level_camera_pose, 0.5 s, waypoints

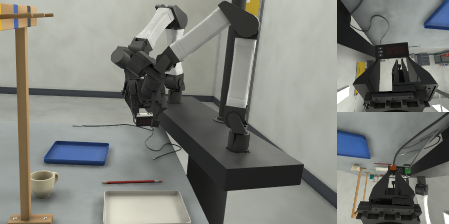R -95 337 1266, 22 71 -67, 96 -5 26, 15. L -53 326 1200, -20 65 73, -95 3 -30, 70. Camera 464, 2 25 97, 100 -8 0
R476584566522571433596495526015 L487582550480565573405503470070

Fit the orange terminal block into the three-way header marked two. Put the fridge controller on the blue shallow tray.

R476585566521572434596498528005 L487582550480566572404501472063
